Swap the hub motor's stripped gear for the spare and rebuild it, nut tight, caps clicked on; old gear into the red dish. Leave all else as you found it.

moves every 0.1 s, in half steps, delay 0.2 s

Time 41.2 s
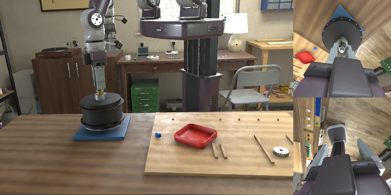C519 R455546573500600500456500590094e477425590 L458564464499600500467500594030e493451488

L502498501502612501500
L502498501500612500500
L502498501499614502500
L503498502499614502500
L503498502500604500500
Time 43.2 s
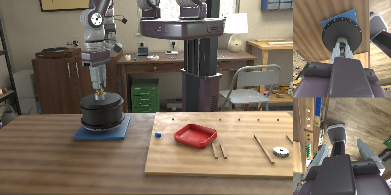C519 R455546573500600500456500590094e477425590 L458564464499600500545501589018e493452488

L503498502500386500500
L503498502500386500500
L503498502501388498500
L503498502501388498500
L502498504500386500500
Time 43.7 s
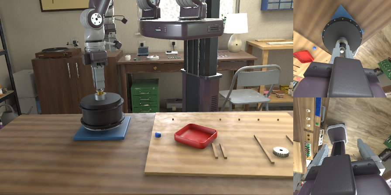C519 R455546573500600500456500590094e477425590 L458564464499600499445500584018e494451489

L502498504500386500500
L502498504500388500500
L502498504500388500500
L502498504501386498500
L502498504501386498500
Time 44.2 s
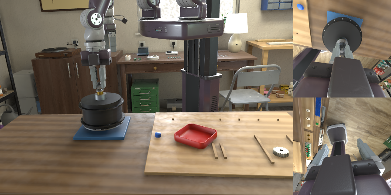C519 R455546573500600500456500590094e477425590 L458564463500600499400500495018e493451489

L502498504500388500500
L502498504498388499500
L502498504499394497500
L502494504501434498500
L501492503500476500500
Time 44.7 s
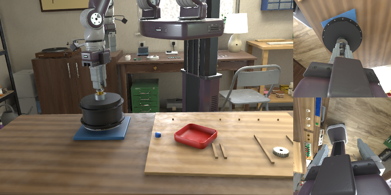C519 R455546573500600500456500590094e477425590 L458564464500600500454500411018e494452489

hold
hold
hold
L502484501
L502468501
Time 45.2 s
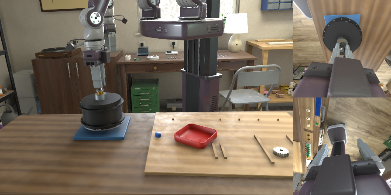C519 R455546573500600500456500590094e477425590 L458563464501600500472500404018e493451489

L503450502500504500500
L508442498500508500500
L527454484500516500500
L546474471500526500500
L562498462501532498500
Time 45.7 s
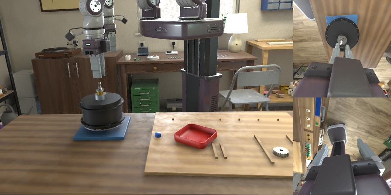C519 R455546573500600500456500590094e477425590 L459552463500600499468500405018e497445490

L568512456501536498500
L568524456500536500500
L568530459500536500500
L566534462500536500500
L562538462497536501500
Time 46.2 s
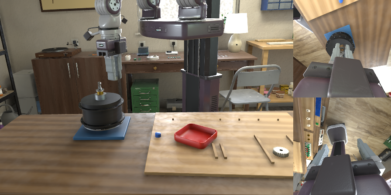C519 R455546573500600500456500590094e477425590 L475555452500600500441501420018e505442484

L560544463497536501500
L558546464498536499500
L557550466498536499500
L554554466500536500500
L551560471500536500500
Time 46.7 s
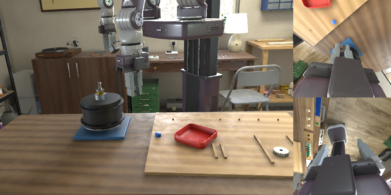C519 R455546573500600500456500590094e477425590 L492566442500600500417500444018e512449474

L545564472497536501500
L540568476497538501500
L534570482497538501500
L526574486497536501500
L517572489497532501500
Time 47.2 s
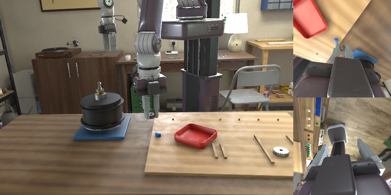C519 R456546573500600500456500590094e477425590 L504584434500600500403500475018e517463463

L508558496498524499500
L503538499498514499500
L501518503499506502500
L501504503499502502500
hold
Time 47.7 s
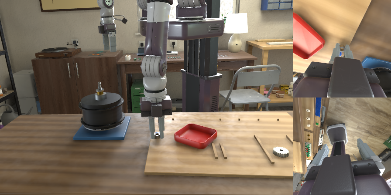C519 R455546573500600500456500590094e477425590 L507599432501600500400501497018e519478459

hold
hold
hold
L501508503
L501516503500500500515
L501512503
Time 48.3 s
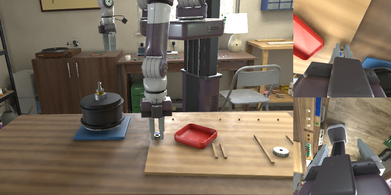C519 R455546573500600500456500590094e477425590 L507600432500600499400500498018e519479459

hold
L501498503
L501496503
L501482503500502500500
L501464503500506500500
L496442507500518500500
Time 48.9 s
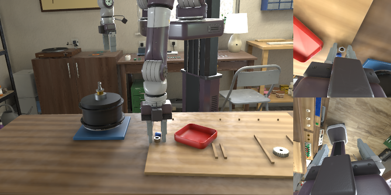C519 R455546573500600500456500590094e477425590 L507602432500600500400500498033e519481459

L489424509500530500500
L478416514500536500500
L468418522500538500510
L462422528500540500500
L456428533503540499500
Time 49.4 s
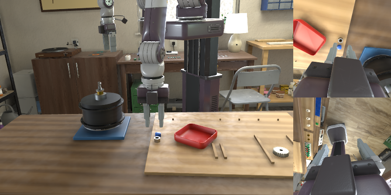C519 R456546573500600500456500590094e477425590 L505587433500600499401500517033e518467462

L449434536503540499500
L444438537502538501500
L443442539500538500500
L441446542501540498500
L437450544502540501500
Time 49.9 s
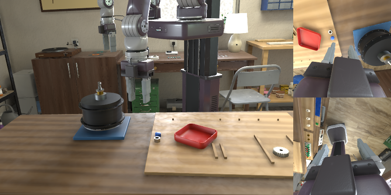C519 R455546573500600500456500590094e477425590 L492568441500600499414500551043e512451472

L434456545502540501500
L433462547502540501500
L430466547502540501500
L429474549502538501500
L429486549500538500500
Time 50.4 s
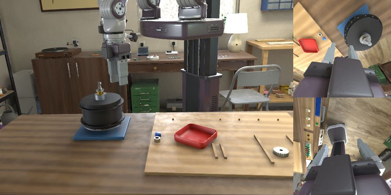C519 R455546573500600500456500590094e477425590 L475556452500600499437501578043e505443483

L441506542500534500500
L458528530502528501500
L477550516502518501500
L494560506
L502548501
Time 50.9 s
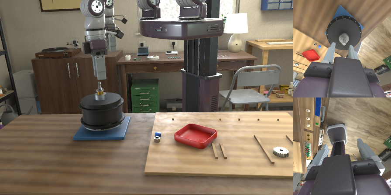C519 R455546573500600500456500590094e477425590 L459556463500600499465501594043e496446490

L503528502
L502510501
hold
hold
hold
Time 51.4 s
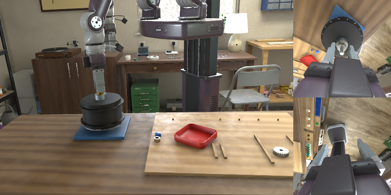C519 R455546573500600500456500590094e477425590 L458566464500600500468500595043e493454488

L502498501500500500460
L502498501500500500460
L502498501500500500472
hold
L501496503
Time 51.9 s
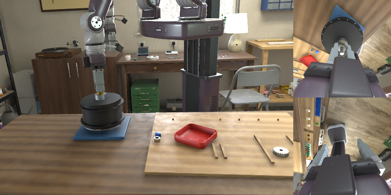C519 R455546573500600500456500590094e477425590 L458566464500600500468500595027e493454488

L501484503
L502468501
L503450499
L506438499
L519446486
L537464467
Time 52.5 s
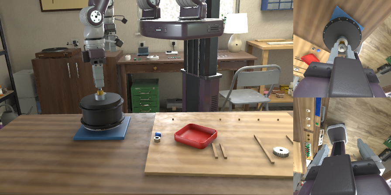C519 R455546573500600500456500590094e477425590 L458560463499600500468500595027e495449489

L556488446
L569508433
L574524429
L576532430
L574540432
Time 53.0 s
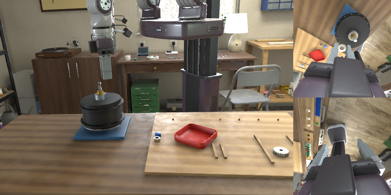C519 R455546573501600500456500590094e477425590 L468553453499600500468499595027e503444484

L571546434
L567552436
L566558438497500501500
L563564441
L558570445
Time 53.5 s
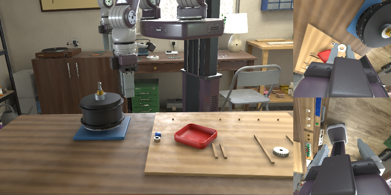C519 R455546573500600500456500590094e477425590 L487565435500600501468499595027e511453470

L554578452
L548584457
L537590467
L526590479
L514574490
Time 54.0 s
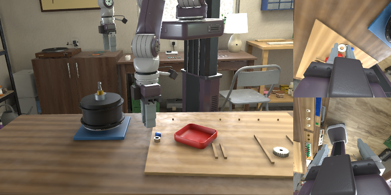C519 R456546573500600500456500590094e477425590 L502585420499600501468499595027e519472458

L506552499
L501530503
L501516503
hold
L501502503
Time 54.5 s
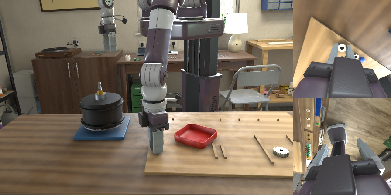C519 R455546573500600500456500590094e477425590 L506602417500600500468500595027e521488456

hold
hold
L501500503
L501500503500500500516
hold
hold
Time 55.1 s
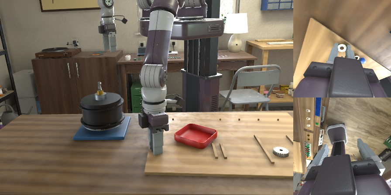C519 R455546573500600500456500590094e477425590 L505603417500600500468500595027e521489456

hold
L501494503
L501484503
L498468503
L493440510
L486416517
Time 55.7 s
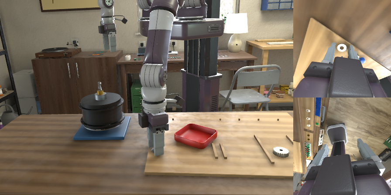C519 R455546573500600500456500590094e477425590 L505602417500600500468500595043e521488456

L476406529
L464406539502500501493
L456412548
L450418553501500498500
L444426559
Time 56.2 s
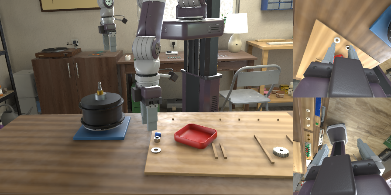C519 R456546573500600500456500590094e477425590 L500581422499600499468501595036e518468460

L439432563
L437436566
L436442568
L433448571
L431454571
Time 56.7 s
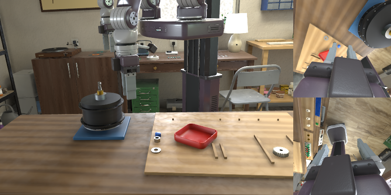C519 R455546573500600500456500590094e477425590 L485562437500600499468501595036e510450473

L428460575
L428470575
L434488569
L445508557
L466532537
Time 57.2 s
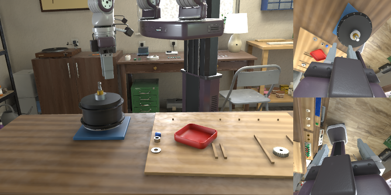C519 R455546573500600500456500590094e477425590 L466551455500600499468501595036e502443487

L484552516
L498566506
L501568503
L502550501
L502526501
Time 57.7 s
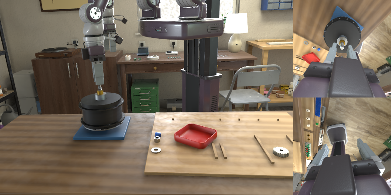C519 R455546573500600500456500590094e477425590 L458561464500600500468500595036e494450489

L502510504
hold
hold
hold
L500498500500500500464
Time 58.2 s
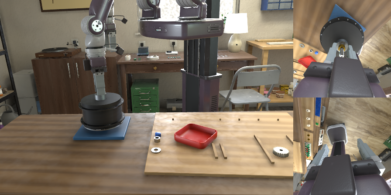C519 R455546573500600500456500590094e477425590 L458569464500600500468500595036e492456488

hold
L502498501
hold
L502496501
L502484501
L502468501
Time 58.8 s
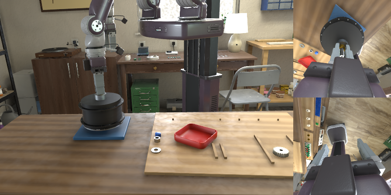C519 R455546573500600500456500590094e477425590 L458569464500600500468500595020e492456488

L503442502
L504422501
L507424497
L517442489
L541466472
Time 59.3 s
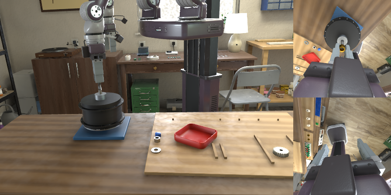C519 R455546573500600500456500590094e477425590 L458556463499600499468500595020e496447490

L562486455
L577506446
L583520440
L584530439
L583536440
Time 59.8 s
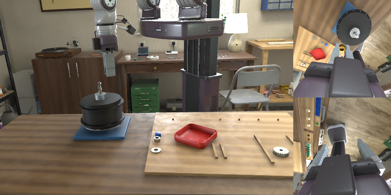C519 R455546573501600500456500590094e477425590 L472551453499600500468500595020e504441486

L579542442
L577548443
L577554446
L573560448
L569566450
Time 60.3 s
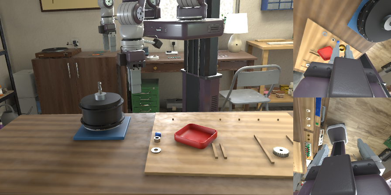C519 R455546573500600500456500590094e477425590 L493563437500600501468499595020e514448473

L564570454
L558578460
L552584465
L539588473497500501500
L527584482
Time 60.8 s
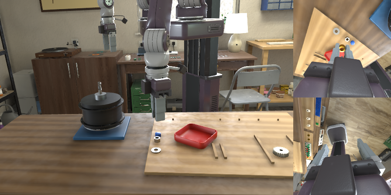C519 R456546573500600500456500590094e477425590 L510582425500600501468499595020e523464460

L514564493e505560482
L506540499
L502518501
L501506503
hold
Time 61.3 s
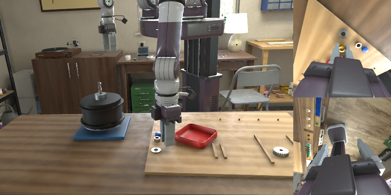C519 R455546573500600500456500590094e477425590 L515599421500600500468500595020e526481455

hold
L501508503
L501518503500500500517
hold
L501502503
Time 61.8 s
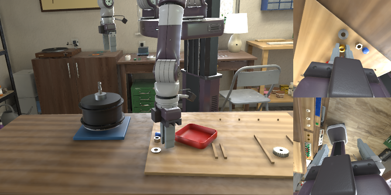C519 R456546573500600500456500590094e477425590 L515601421500600500468500595020e526483454

hold
L501496503
L502484501
L501466503
L493440507
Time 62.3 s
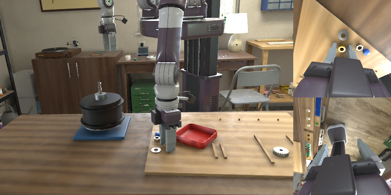C519 R456546573500600500456500590094e477425590 L515602421500600500468500595037e526484454

L483420515
L471410526
L457410536500500500528
L447416544
L439422548503500499500
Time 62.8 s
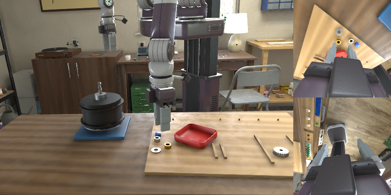C519 R456546573500600500456500590094e477425590 L510584424499600499468501595038e524469458

L434430552
L429436556
L427442559
L424448560
L423454561
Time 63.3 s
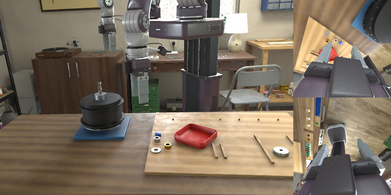C519 R455546573500600500456500590094e477425589 L493565437500600499468501595065e515451469

L419460564
L418468565
L418478565
L422494563
L429514556
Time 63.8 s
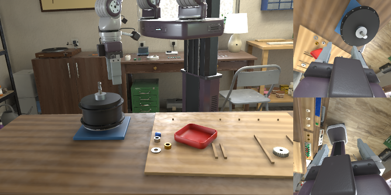C519 R455546573500600500456500590094e477425589 L471555453500600499468501595065e504443483

L452538540
L474558521
L492570509
L499570504
L501550503
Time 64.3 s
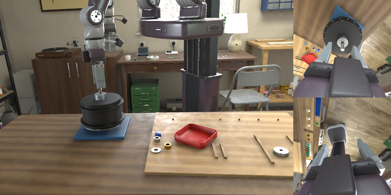C519 R455546573500600500456500590094e477425590 L458564463500600500468500595065e494450488

L501526503
L502508501
L502502501
hold
hold
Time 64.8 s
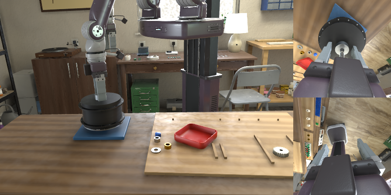C519 R455546573500600500456500590094e477425590 L458573464500600500468500595065e491459487

L502498501500500500460
L502498501500500500460
L502498501500500500460
L502498501500500500490
L502498501500500500490
L502494501500500500490
